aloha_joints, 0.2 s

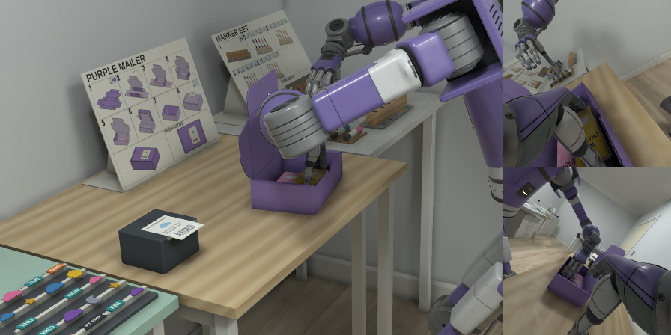R joints 84 74 -73 88 145 -69 -95, 433 -271 932, 1 40 -92, 3 91 40, 96, tips 16 -14 122, 21 108 123, 4 109 125, -12 109 120. L joints 89 34 -91 107 78 -45 -23, 392 -31 827, 0 -2 -100, 1 100 -2, 96, tips 15 12 123, 21 -100 126, 4 -98 125, -12 -99 122. Torso joints 435. Base. Camera -145 1705 1548, 35 -87 -36, -93 -35 -5
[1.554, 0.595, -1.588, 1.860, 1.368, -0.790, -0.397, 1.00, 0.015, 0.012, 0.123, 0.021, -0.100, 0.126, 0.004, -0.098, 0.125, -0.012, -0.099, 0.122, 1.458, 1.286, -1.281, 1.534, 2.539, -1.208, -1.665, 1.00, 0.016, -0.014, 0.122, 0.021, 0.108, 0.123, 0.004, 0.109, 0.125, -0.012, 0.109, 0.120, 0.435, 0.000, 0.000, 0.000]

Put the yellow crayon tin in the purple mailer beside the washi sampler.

[1.524, 0.584, -1.599, 1.828, 1.349, -0.766, -0.426, 0.85, 0.013, -0.013, 0.127, 0.020, -0.091, 0.128, 0.004, -0.084, 0.124, -0.012, -0.094, 0.123, 1.458, 1.286, -1.282, 1.534, 2.540, -1.208, -1.666, 1.00, 0.015, -0.014, 0.123, 0.021, 0.108, 0.123, 0.004, 0.109, 0.125, -0.012, 0.108, 0.121, 0.435, 0.000, 0.000, 0.000]
